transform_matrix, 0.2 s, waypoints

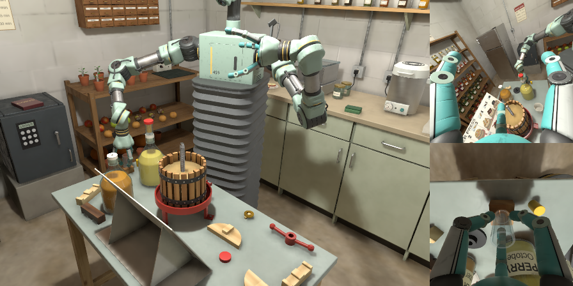R 407 -381 55, 0 0 -100, -62 79 0, 31, tips 0 -22 148, 21 13 147, -21 12 147. L 446 177 637, 4 -100 -7, -99 -5 10, 142, tips 0 82 147, 71 -41 147, -71 -41 147. Base. Camera 1430 562 806, -82 -37 -43, -42 91 2
right matrix: -0.787 -0.616 -0.003 0.407 -0.616 0.787 0.003 -0.381 0.000 0.004 -1.000 0.055; gripper: 0.031; thumb: 0.000 -0.022 0.148; index: 0.021 0.013 0.147; middle: -0.021 0.012 0.147
left matrix: 0.099 -0.994 0.043 0.446 -0.066 -0.050 -0.997 0.177 0.993 0.096 -0.070 0.637; gripper: 0.142; thumb: 0.000 0.082 0.147; index: 0.071 -0.041 0.147; middle: -0.071 -0.041 0.147
base: 0.000 0.000 0.000

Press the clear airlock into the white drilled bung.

right matrix: -0.787 -0.617 -0.003 0.407 -0.617 0.787 0.003 -0.381 0.001 0.004 -1.000 0.055; gripper: 0.014; thumb: 0.000 -0.006 0.139; index: 0.002 0.001 0.136; middle: -0.002 0.001 0.136
left matrix: 0.100 -0.994 0.043 0.446 -0.067 -0.050 -0.997 0.177 0.993 0.097 -0.071 0.637
